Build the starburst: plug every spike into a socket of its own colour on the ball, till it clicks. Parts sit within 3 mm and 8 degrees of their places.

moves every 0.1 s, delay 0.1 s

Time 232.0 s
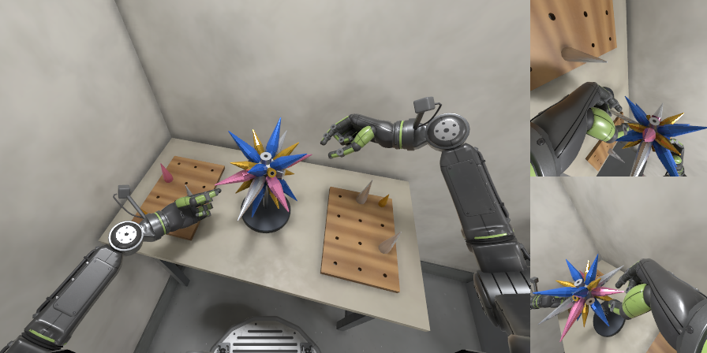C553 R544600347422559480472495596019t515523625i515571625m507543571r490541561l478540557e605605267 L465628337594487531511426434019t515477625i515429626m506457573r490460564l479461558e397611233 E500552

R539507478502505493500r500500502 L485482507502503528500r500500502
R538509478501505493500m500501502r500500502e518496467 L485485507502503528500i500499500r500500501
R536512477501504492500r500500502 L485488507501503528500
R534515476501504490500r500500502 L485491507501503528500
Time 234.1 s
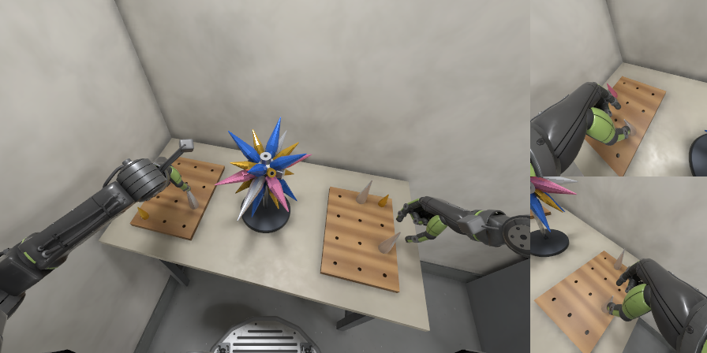C553 R586631314466594497491500600023t515521625i515573625m506544574r490540566l479539559e618598217 L442631347525594522566500424023t515480624i515427625m506457574r490460566l479460559e393599263 E500552

R499519500 L500518500
R499531500 L501531500e503507494
R499539500 L501539500
R499540499 L500540499
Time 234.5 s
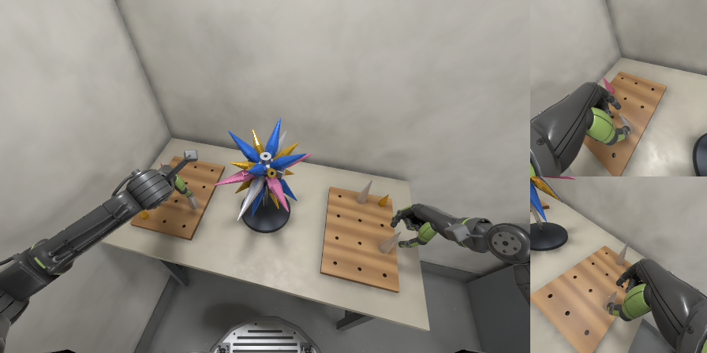C553 R586644314466594497491500600023t515521625i515573625m506544574r490540566l479539559e614602217 L442644347526594522565500424023t515480624i515427625m506457574r490460566l479460559e394602261 E500552

R499536499t500506500i500495500 L499536498t500495500i500504500
R499527499 L499527499500500500500
R499516499t500506500i500495500 L500516499t500495500i500504500
R500507499t500505500i500495500 L500507499t500496500i500504500
